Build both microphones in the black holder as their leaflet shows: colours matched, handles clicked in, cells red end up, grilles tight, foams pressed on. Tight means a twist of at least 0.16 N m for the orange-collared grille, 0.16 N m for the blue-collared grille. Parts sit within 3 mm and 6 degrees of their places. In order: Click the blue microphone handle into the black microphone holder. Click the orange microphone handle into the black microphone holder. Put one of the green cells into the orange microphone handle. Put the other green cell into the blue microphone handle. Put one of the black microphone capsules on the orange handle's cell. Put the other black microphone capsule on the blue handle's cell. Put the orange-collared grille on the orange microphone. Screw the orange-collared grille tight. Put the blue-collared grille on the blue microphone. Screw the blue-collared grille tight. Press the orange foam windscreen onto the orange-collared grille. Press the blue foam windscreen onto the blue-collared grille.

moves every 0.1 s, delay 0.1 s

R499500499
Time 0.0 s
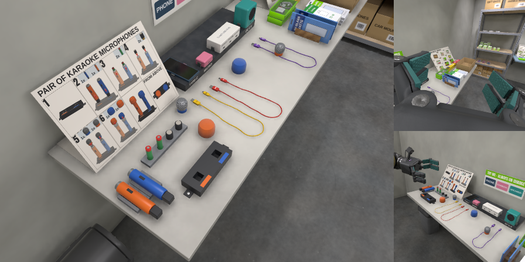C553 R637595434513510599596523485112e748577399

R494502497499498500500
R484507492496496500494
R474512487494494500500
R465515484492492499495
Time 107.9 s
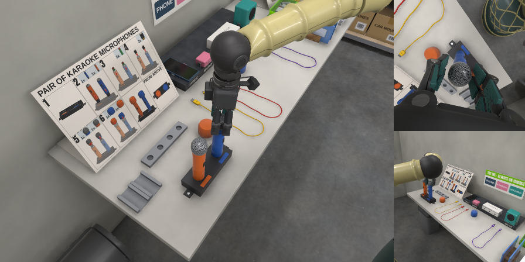C553 R521662380499600501505501400054e629592430

hold
R500500499500500500500
R500500499500500500460
R500500500500500500460
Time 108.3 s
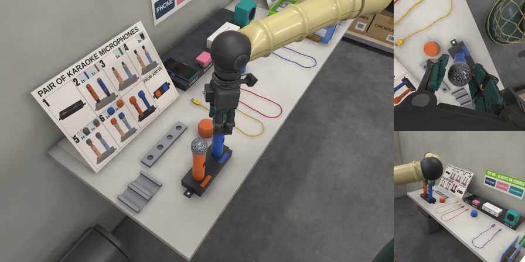C553 R521662380499600501514501401054e629593430

R500500500500500500460
R500500500500500500460
R500500500500504500500
R500501500500521500500
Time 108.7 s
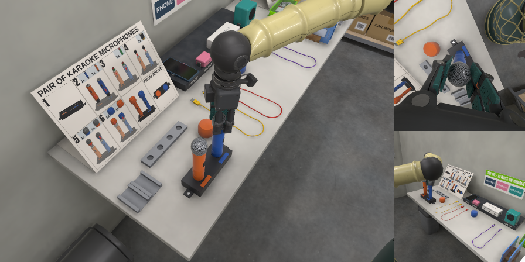C553 R521662380499600501515501401040e630593430

R500502500500540500500
R500502500499549500500
R500503501499550501500
R500503501499551501500
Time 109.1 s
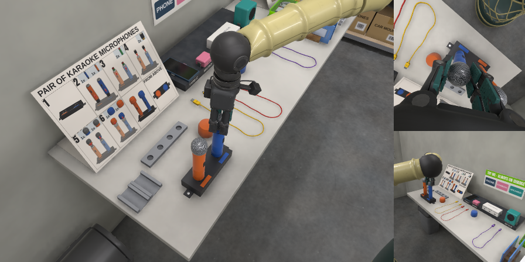C553 R521662379499600501465501406040e629589429

R500503501499552500500
R500503501499553500500
R500503501499553501500
R500503501499553501500
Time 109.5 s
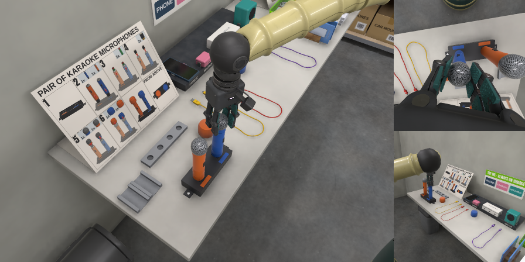C553 R521662379499600501409500458040e629583427

R501503501499553500500
R501503501499553500500
R501503501499553500500e500488495
R501503501499552501500
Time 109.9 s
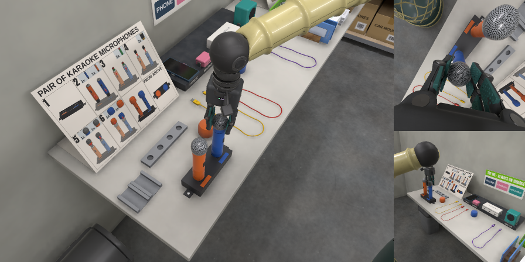C553 R520662379499600501407499536040e629576424

R501503501499553501500
R501504501499552500500
R501504500500553500500
R501504500500553500500
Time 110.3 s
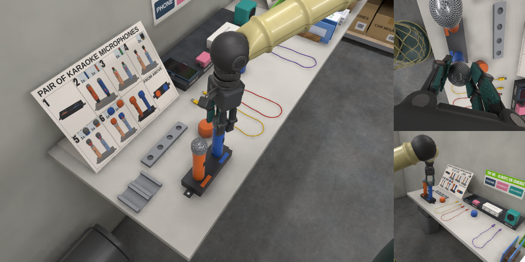C553 R520662379499600500460499592040e628570421

R501504500499553500500
R501504500499553500500
R501504500499553500500
R501504500499553500500
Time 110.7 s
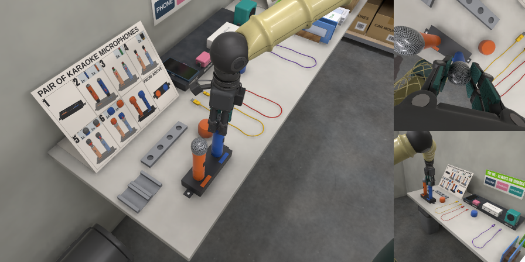C553 R520662380499600501538500592040e627561415

R501504500499552500500
R501504500499552500500
R501504500499553500500
R501504500499553500500
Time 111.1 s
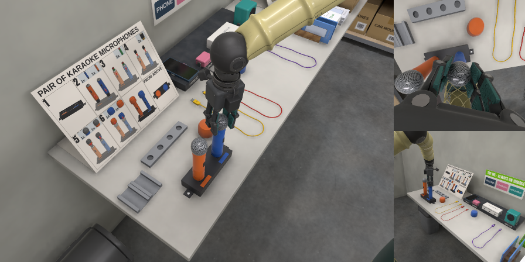C553 R521662380499600501593501538040e625551407

R501504500499552500500
R500504500500552500500
R500504500500553500500e487475466
R500504500500553500500e486475464
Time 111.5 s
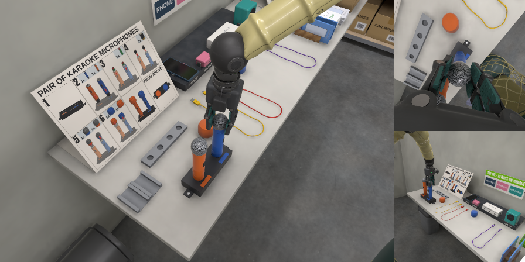C553 R521663380499600500592501460040e621541397

R500504500500552500500e486477464
R501504500500545501500e487482468
R501504500500537501500e489486473
R501504500500532500500e482483460
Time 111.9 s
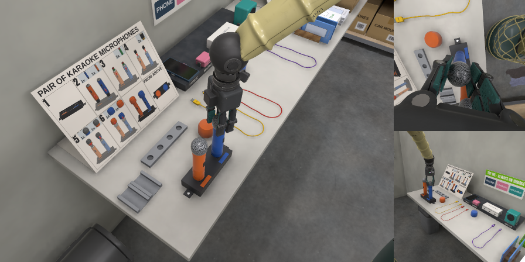C553 R521663380499600501533501406040e616530380

R500504500500525500500e478481450
R500504500501513499500e485490467
Re493498488
hold
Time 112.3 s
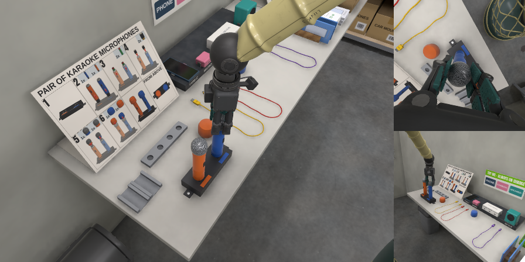C553 R521663379499600501504501400040e611526367

R501503500500499500500
hold
hold
R500502500500499500514
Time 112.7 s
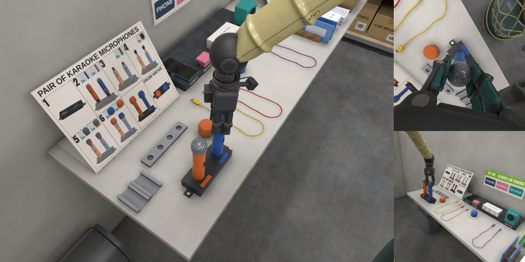C553 R521663380499600501504501400039e611525367

R500500500500496500500
R500499500501477500500
R500499500501458500500
R501500500501449499500
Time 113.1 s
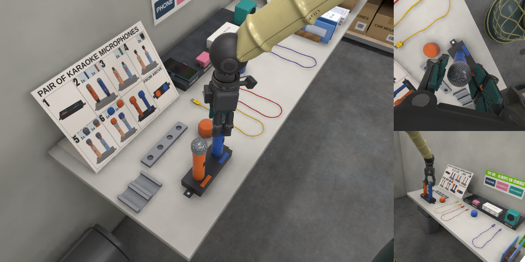C553 R520663380499600501518501402054e612526370

R500501501501447499500e513517536
R500500499501448499500
R500499499500448499500
R500500500500448499500
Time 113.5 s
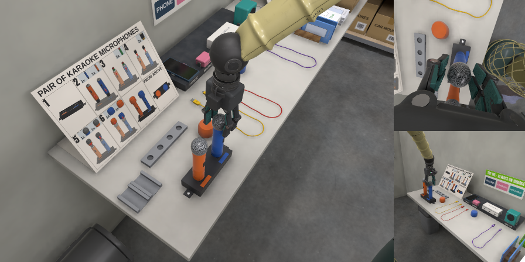C553 R521663380499600501582501443054e618533386

R500501501501449500500
R500500500501448500500
R500499498500448499500
R500500499500448499500
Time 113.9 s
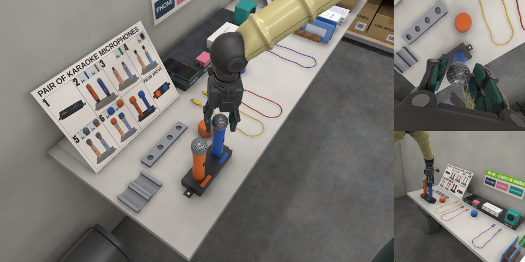C553 R521662380499600501596500528054e624547403

R500501501501448500500e506522521
R500500500501448500500
R500500499501448499500
R500501499501448499500
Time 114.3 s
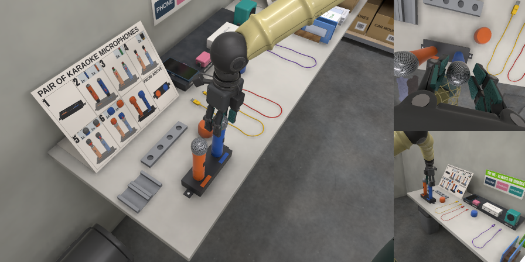C553 R521662380499600501548499588054e626557412

R499501500500447500500
R500500500500447500500
R500499500501448499500
R500500499501449499500
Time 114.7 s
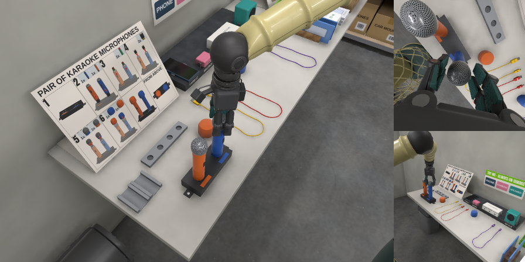C553 R521662380499600501480499598054e628564418

R499500499501449500500
R500500500501448500500
R501500500501448499500
R500500500501447499500
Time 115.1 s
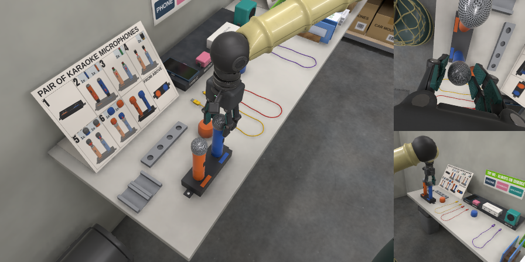C553 R521662380499600501417499556054e629573422

R500500500501448499500
R500500500501448499500
R500500499501448499500
R499500499501448500500
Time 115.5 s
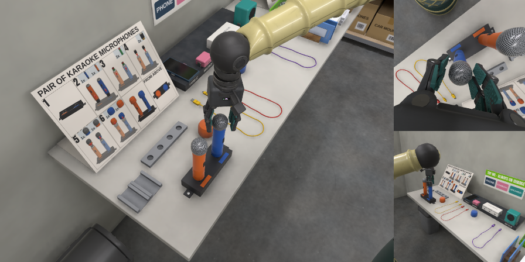C553 R521662380499600501405500470054e629581426

R499500499501448500500
R500500500501448499500
R500500500501448499500
R500500500501448499500
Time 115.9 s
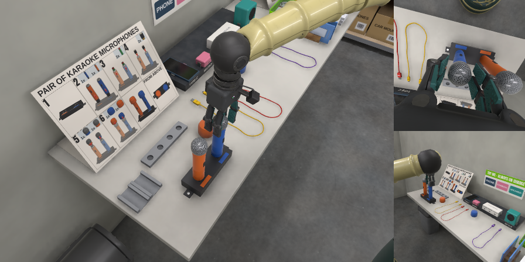C553 R521662380499600501454501411054e629587428

R500500500501451499500
R500500500500470500500
R500500499500490500500
hold
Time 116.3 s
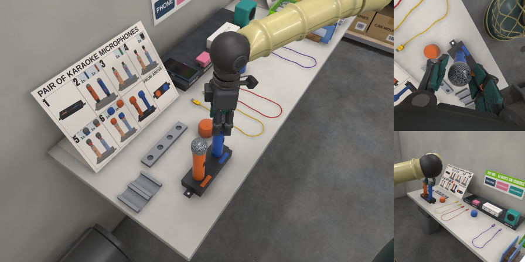C553 R521662380499600501509501400054e629590429

hold
R500500500500500500460
R500500500500500500460
R500500500500500500460
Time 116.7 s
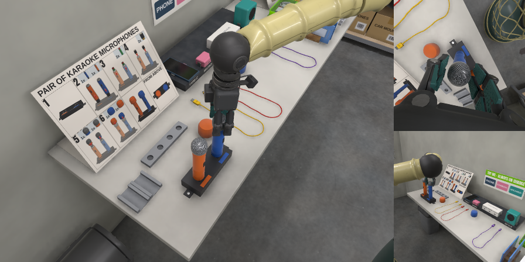C553 R521662380499600501509501400052e629590429

R500500500500500500460
R500500500500504500500
R500500500500521500500e501499500
R500501500500540501500
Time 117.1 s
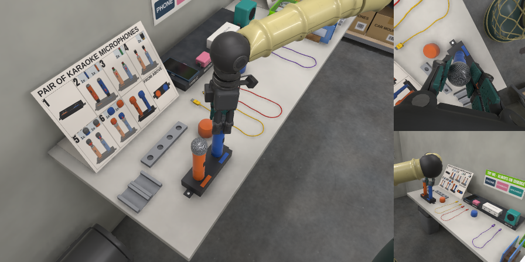C553 R521662379499600501503501400040e629590429

R500502500499549501500
R500503501499551501500
R500503501499551500500
R500503501499552500500
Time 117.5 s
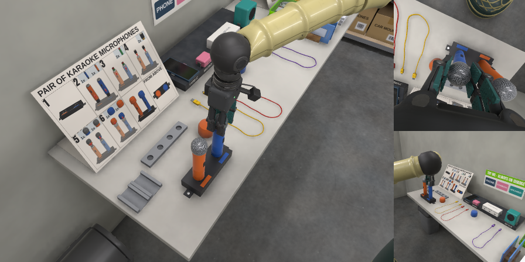C553 R521662379499600501444500417040e629586428

R500503501499553501500
R500503501499553501500
R500503501499553501500
R500503501499553501500
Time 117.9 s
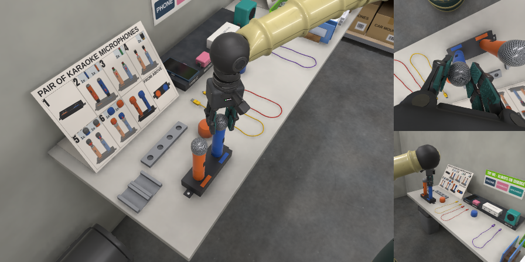C553 R521662379499600501400499492040e629578424

R501503501499553501500
R501503501499553501500
R501503501499553500500
R501503501499554500500
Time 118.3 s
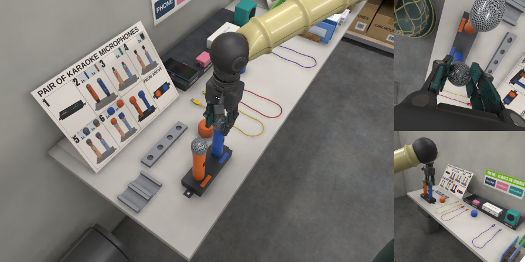C553 R520662379499600501418499558040e628572422

R501503501500553500500
R501503500500553500500
R501503500499553500500
R501503500499553500500
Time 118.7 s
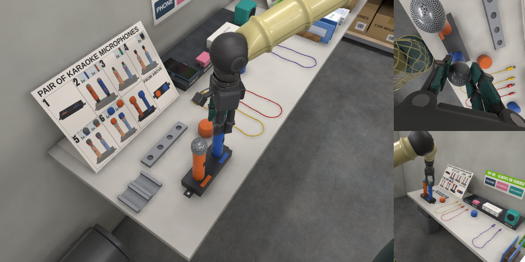C553 R520663379499600501495499600040e627562416

R501503500499554500500
R501503500499553500500
R501503500500553500500
R501503500500554500500
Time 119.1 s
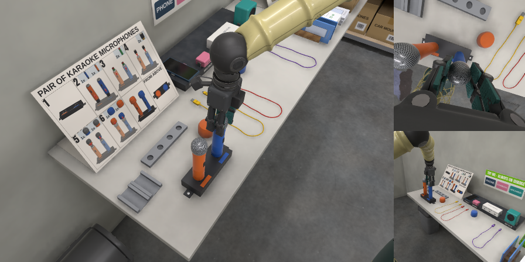C553 R521663380499600500568500573040e625552408

R500503500499553500500
R500503500499553500500
R500503500499553501500
R500504500500553501500
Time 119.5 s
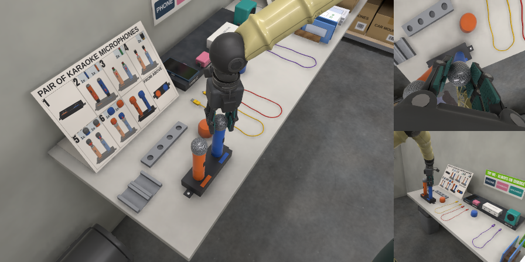C553 R521663380499600500599501512040e623545401

R500504500500553500500
R500504500499553500500
R500504500499553500500
R500504500500552500500
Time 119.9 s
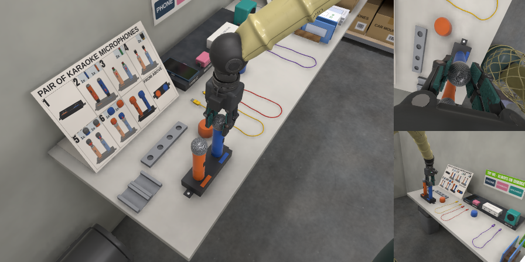C553 R521663380499600500578501437040e618535388

R500503500500535500500
R500503500500514500500
hold
hold
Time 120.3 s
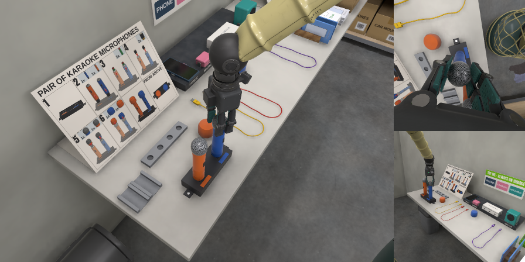C553 R521663380499600500538501407040e615530378

R500502500501501500516
R500501500
hold
hold
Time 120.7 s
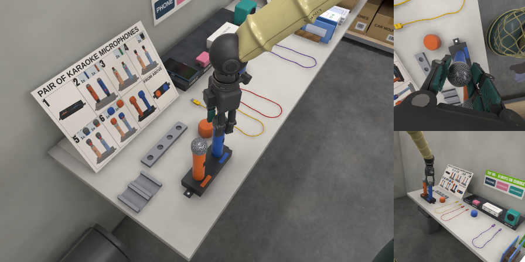C553 R521663380499600501537501407051e614530378

hold
hold
hold
R501499500500479500500
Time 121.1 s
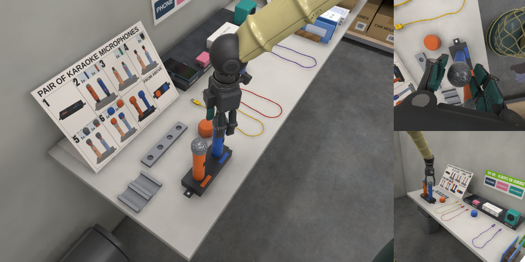C553 R521663380499600501537501407056e614529377

R501499500500458500500e512514528
R500500501500451500500
R500501500501450499500
R499500499501450499500
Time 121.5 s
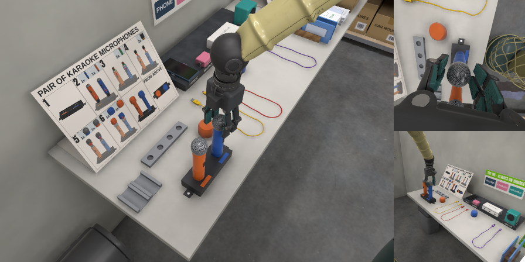C553 R521663380499600500577501436056e618534387

R500500499501451500500
R500500500501451500500
R500500500500450499500
R500500500500450499500
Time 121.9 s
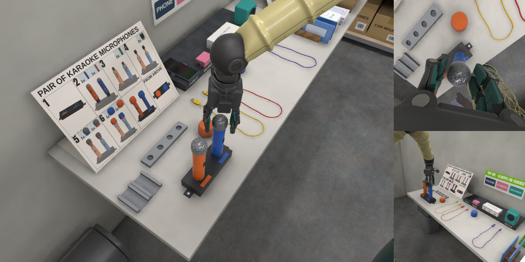C553 R521663380499600501600501506056e623544400

R500499500501454500500
R500490500501471500500
R500478500500490500506
R499466501501498501500
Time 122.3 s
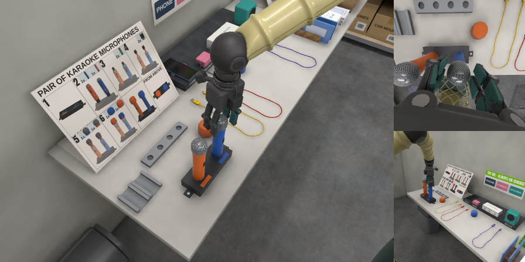C553 R521661380499600501577500563056e626552408

R499459504503498503520
R497456511507496506500
R494457519510493508509
R491470531510492510500
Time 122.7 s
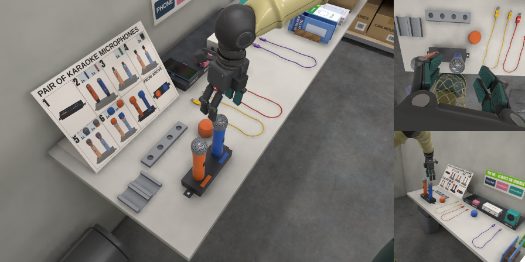C553 R520645382494600506574500567078e633545406

R488486541510492511500
R487504543511492511500
R488518537511491512500
R492533524510491512500
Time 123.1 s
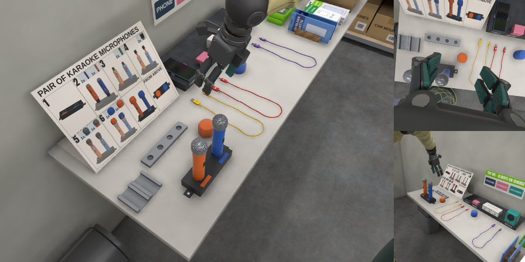C553 R514638400475594521564500577082e641544408

R495544514509492513500
R497552508509492513500
R498554505508491512500
R499552503507492512500
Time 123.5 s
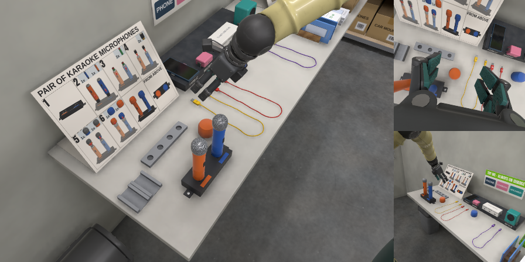C553 R512655406457586528555500584082e640547411

R499550503506493512500e498541527
R500546502505494509500
R500541501503496506500
R500532499501498504500
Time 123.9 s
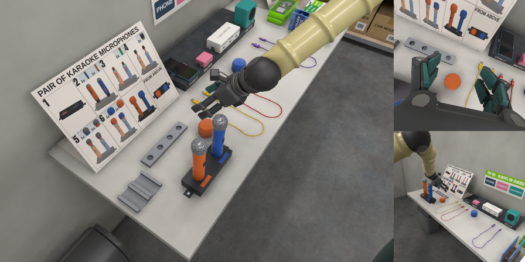C553 R512677408441575530545499589082e638566422

R500522499
R500512499
hold
hold
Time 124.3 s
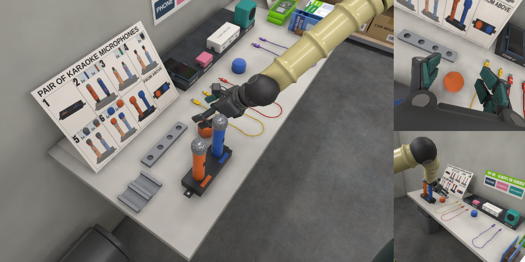C553 R512686408439573530544500590082e638573425

hold
R500510500
R500521500
R499528501
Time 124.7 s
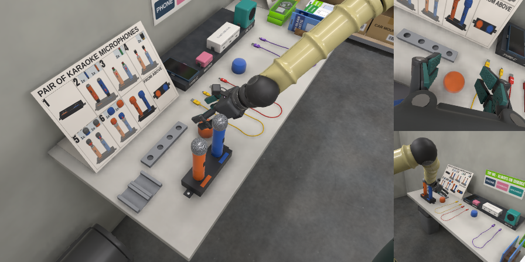C553 R512687408439573530544500590082e637574426

R499528500
R500523499
R500516499
R500508500
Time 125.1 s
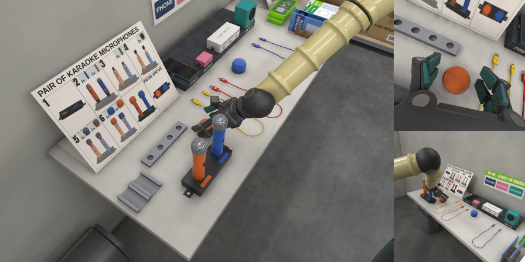C553 R511698408439573530544500590082e635584429

hold
hold
R500500499500500500460
R500500500500500500460
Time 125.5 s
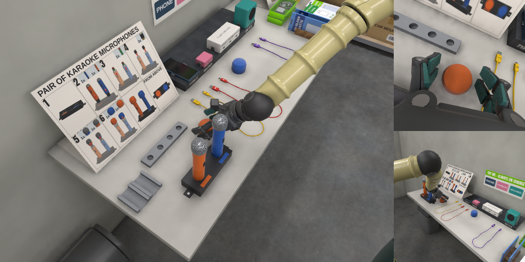C553 R511700408439573530544500590082e634586429

R500500500500500500460
R500499500500500500460
R500500499500500500490
R500500500500500500490
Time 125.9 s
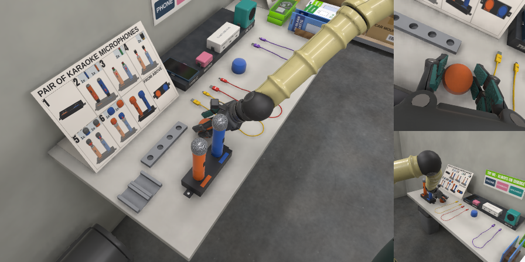C553 R511700408439573530544500590057e634586429

R500500500500500500490
hold
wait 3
R500488500
R500476499
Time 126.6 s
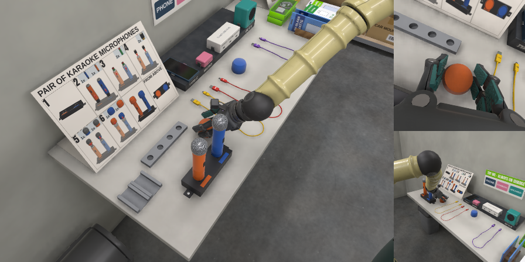C553 R511700408439573530544500590057e635586429

R500464499
R499455498e507459485
R499450497500500499500
R498447495
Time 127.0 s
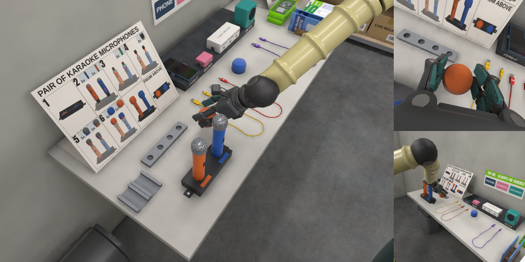C553 R511680408439573530544500590057e639568423

R497446493
R496447491
R495449486
R492453480
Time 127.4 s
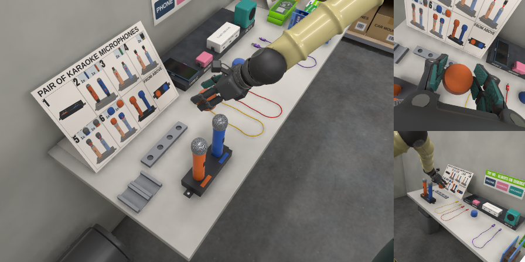C553 R510658404439573530544500590057e642550414

R488463469
R484475458500501500500
R481488452
R480496451
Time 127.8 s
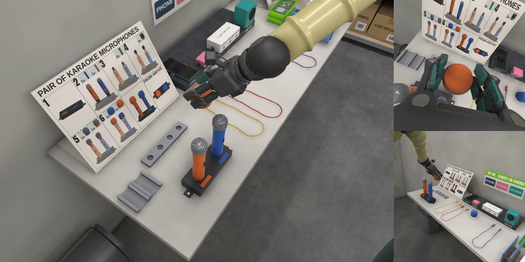C553 R503646387439574530545500589057e635541403

R483500456
R486500462
R489500471
R492500480
